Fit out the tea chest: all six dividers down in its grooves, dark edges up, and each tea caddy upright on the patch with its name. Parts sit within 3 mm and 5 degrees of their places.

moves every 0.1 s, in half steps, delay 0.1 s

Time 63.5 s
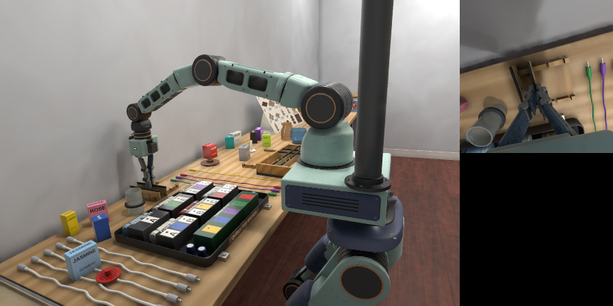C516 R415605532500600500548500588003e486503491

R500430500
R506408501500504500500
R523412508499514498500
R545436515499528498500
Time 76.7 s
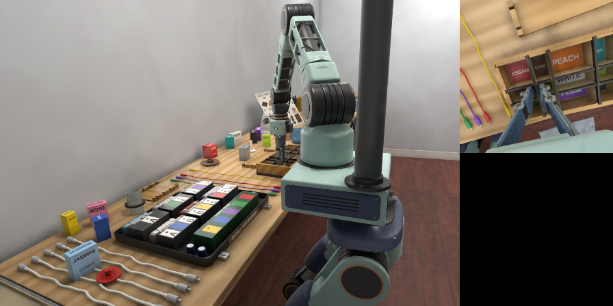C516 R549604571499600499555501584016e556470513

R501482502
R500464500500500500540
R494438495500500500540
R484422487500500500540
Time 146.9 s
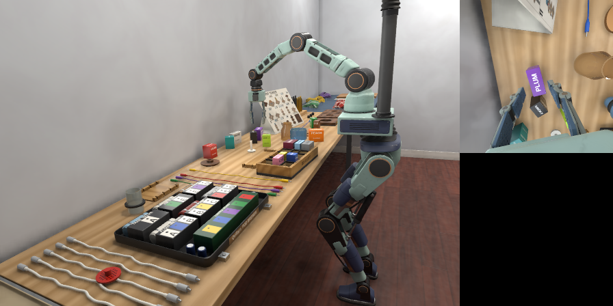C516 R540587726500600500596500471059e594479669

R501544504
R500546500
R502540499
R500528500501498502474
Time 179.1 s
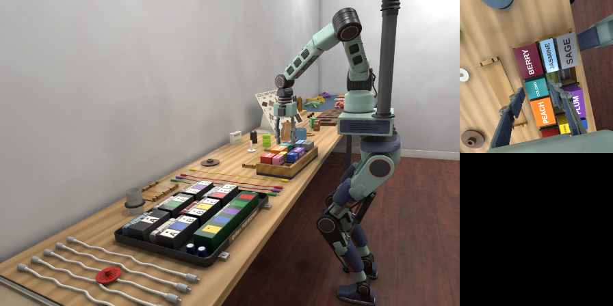C516 R563593612500600500584500445061e612472559

R484474543500490500500
R473490573500486500500
R463500600500482500500
R457500619500480500500
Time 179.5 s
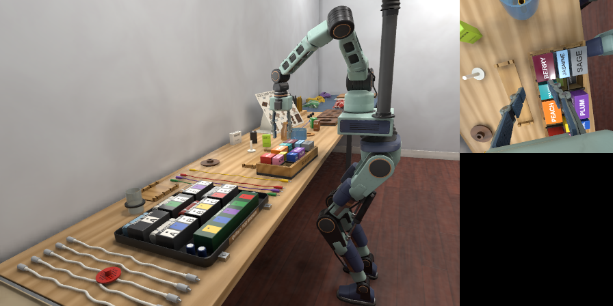C516 R558587623500600500588500452058e608469564

R455500627502478499500
R454500628502476499500
R454500626501476502500
R457500626501476502500
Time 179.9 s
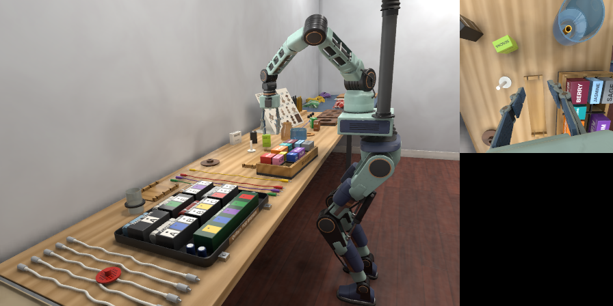C516 R549587650501600500595499468058e589473582

R457498626501476502500
R456498624501478502500
R456500624501478502500
R456500624501476502500
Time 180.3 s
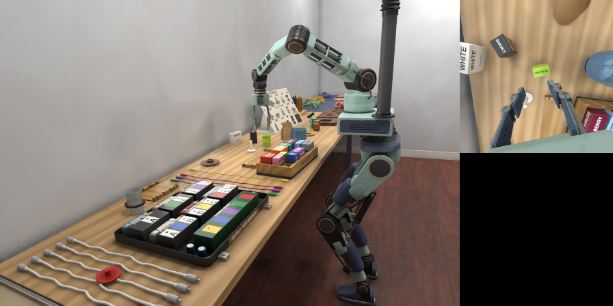C516 R539587678501600499599499486058e576479604

R457500616501478502500
R463500603501482502500
R471500577501486502500
R482500547501490502500
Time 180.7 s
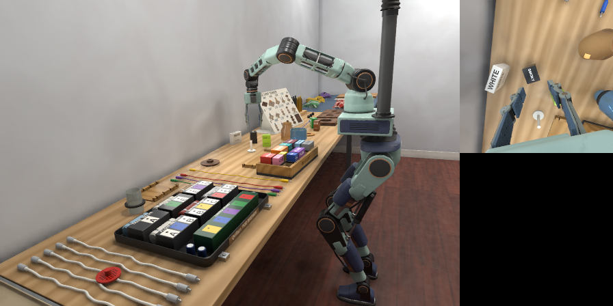C516 R532587700501600499600499500058e569489626

R491500519
hold
hold
R500498500
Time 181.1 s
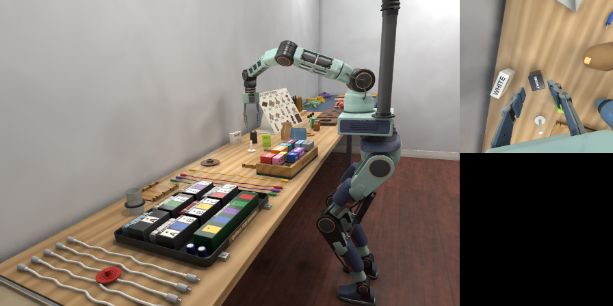C516 R530587706501600499600499504058e569493633

hold
hold
R494500487
R486500473
R474500452501502502500
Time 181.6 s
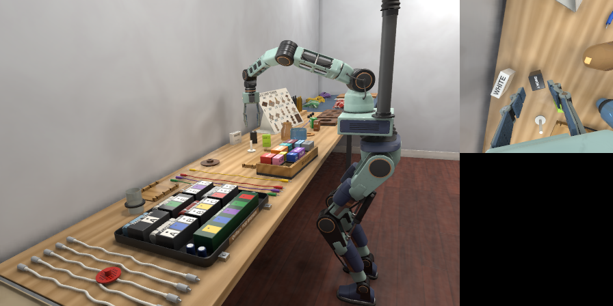C516 R529587706501600500600499504058e569492632

R465500434e500488456
R459500421
R458500424500502500500
R471502445
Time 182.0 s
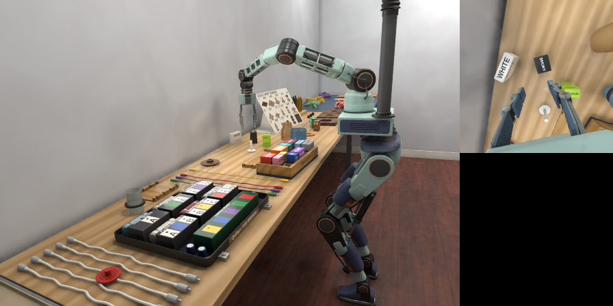C516 R522587692500600500600500503058e568490622

R483500466
R492500486498500501500
hold
hold
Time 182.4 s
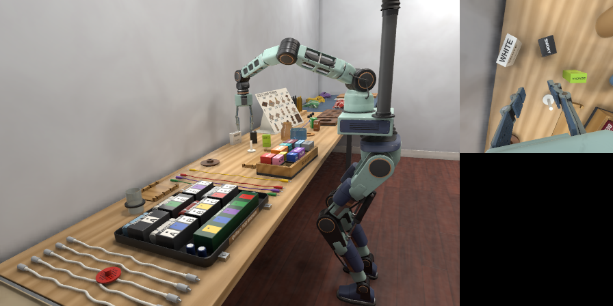C516 R517587684500600500600500502058e568491617

hold
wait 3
R501502502
hold
hold
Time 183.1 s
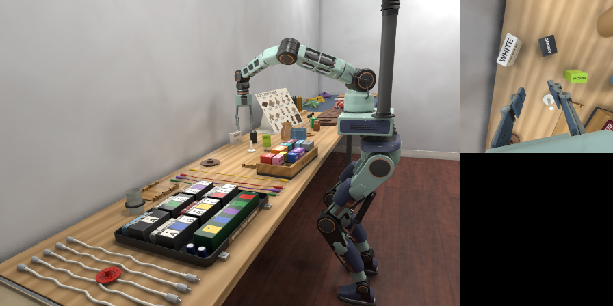C516 R517587684499600500600501503058e568491617

hold
B500498500
B500492500
B499485500
B499478500
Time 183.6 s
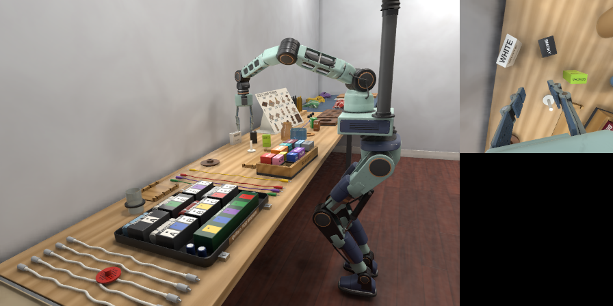C516 R518587685500600500600500503058e569491618

B499473500
B499470501
B499468501
B499469500
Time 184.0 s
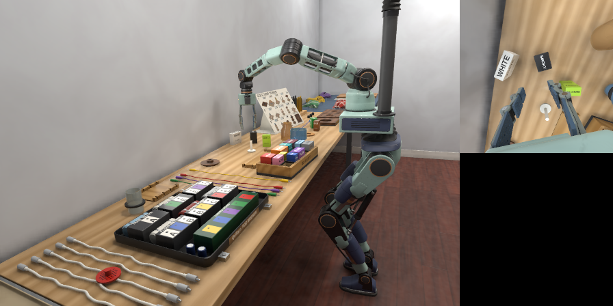C516 R523587695500600500600500503058e574491628

B499473500
B499478500
B500485500
B500493500
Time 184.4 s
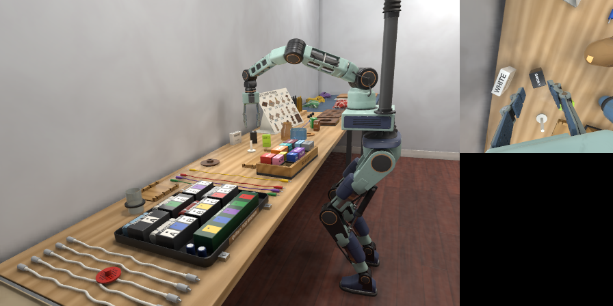C516 R529587705499600500600501503058e580491638

R499500498
hold
hold
hold
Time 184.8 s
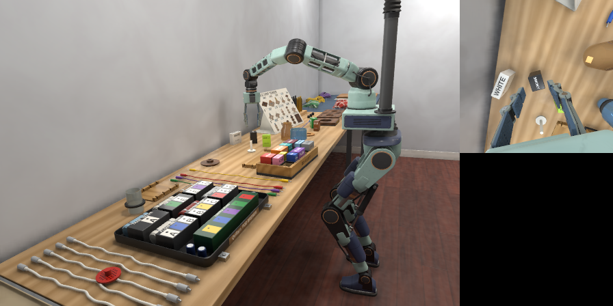C516 R530587707499600500600501503058e581491640

R500516500500498500500
R501532502502496499500
R501544502
R500546500500498500500
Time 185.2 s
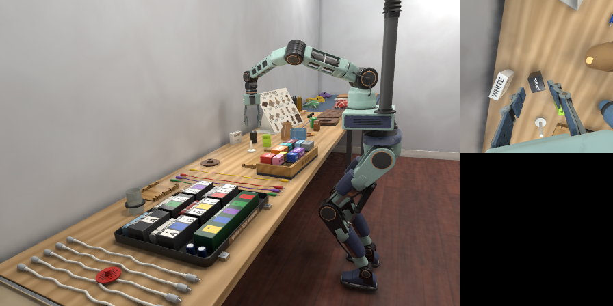C516 R530591707500600500600500504058e580492640

R500538500
R500528500500500500474
R500514500
hold
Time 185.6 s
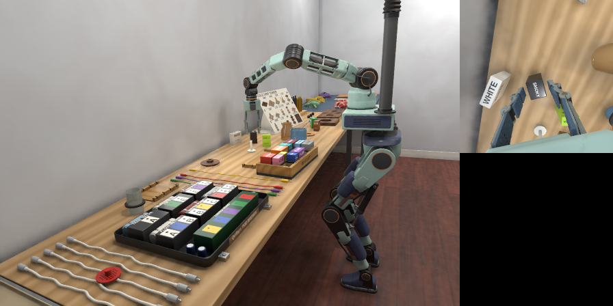C516 R530599707500600500600500505058e579497641

hold
hold
hold
hold
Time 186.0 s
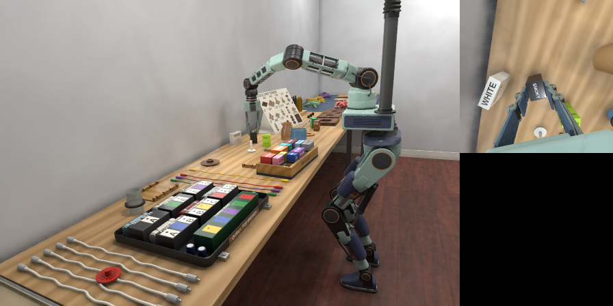C516 R530600707500600500600500505039e578497641

R500500500500500500504e504488509
Re508478519
R500498500e509476520
R500484500e510478510
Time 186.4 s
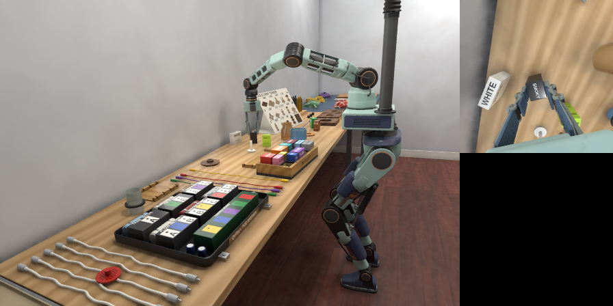C516 R530600707500600500600500505039e579495643

R500466500
R500436500
R500408497
R507404483500490500500
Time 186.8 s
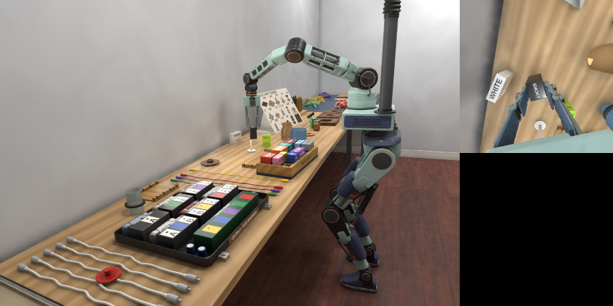C516 R530590707500600500600500505039e582489643

R519422464500476500500
R531454436499456498500e543436457
R544480410499440498500e552432449
R551496392500428497500e562432442
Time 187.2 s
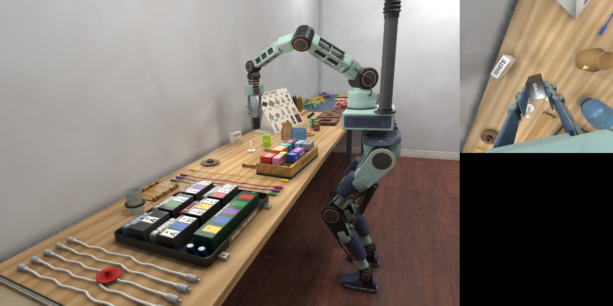C516 R535576696499600500596501529039e589477637

R555500385500424497500
R556500382500422497500
R556500382499420498500
R556500382499420498500e577446477
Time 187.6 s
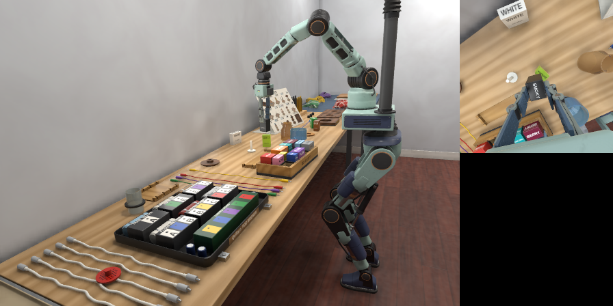C516 R547575671499600501564500577039e604462624

R557500383499422498500e576450486
R557500383499422498500e573458490
R556500382499420498500e569464493
R556500382500422497500e564470496
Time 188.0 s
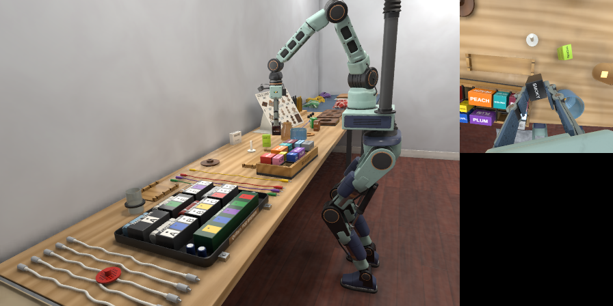C516 R559576646499600500510500600039e621451620

R556500382500422497500
R555500385500422500500
R555498385497422500500
R555498387499426498500
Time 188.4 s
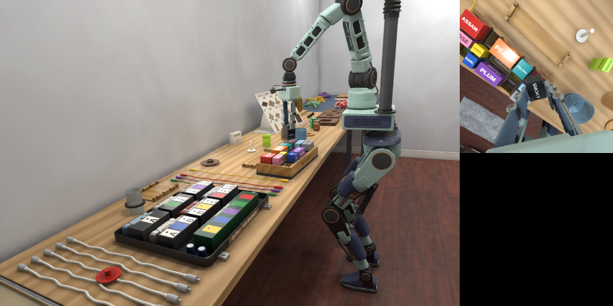C516 R570576624499600501458499591039e634445618

R549500399499434498500
R537504425499450498500
R522506452499468498500
R511506477499484498500
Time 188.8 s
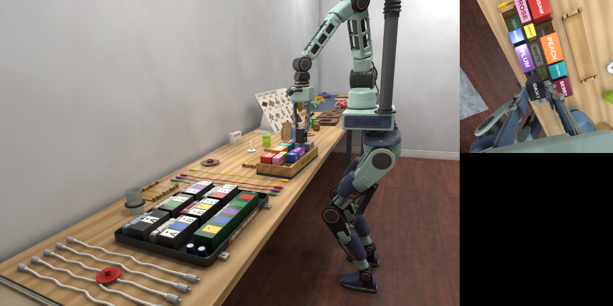C516 R580576602500600501420499560039e641444617

R503502493
R500500500
R500500500498502501500
R500500500
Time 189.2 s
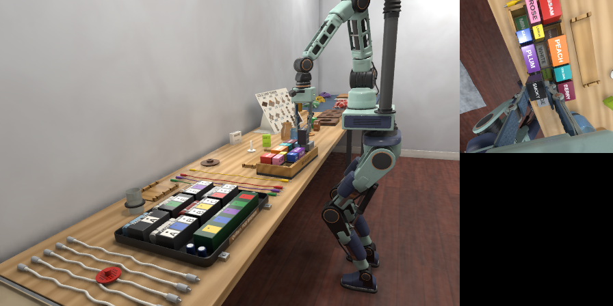C516 R581577599500600500416500554039e641444616

hold
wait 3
R499498498
hold
hold
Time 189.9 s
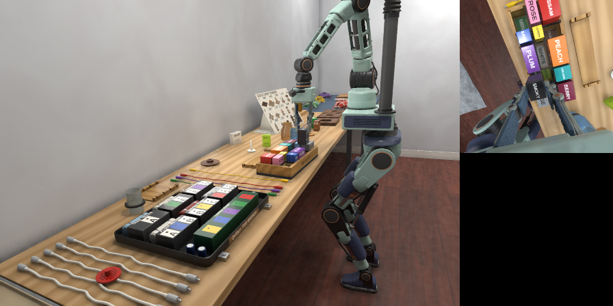C516 R581576599500600500416500555039e641444616

hold
R498520501503498498500
R498540501505496497500e480520455
R498550501e479526446
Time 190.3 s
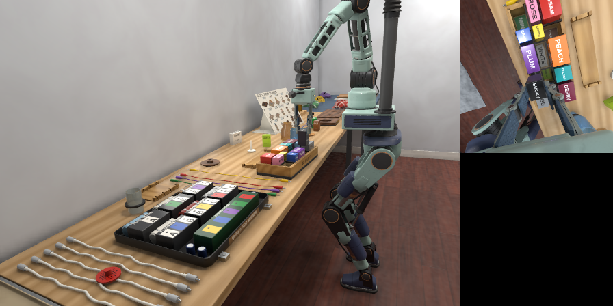C516 R581579599501600501416500554039e640445615

R500550500e481526452
R501548502e481526459
R500542500e483524463
R499538498e483524466
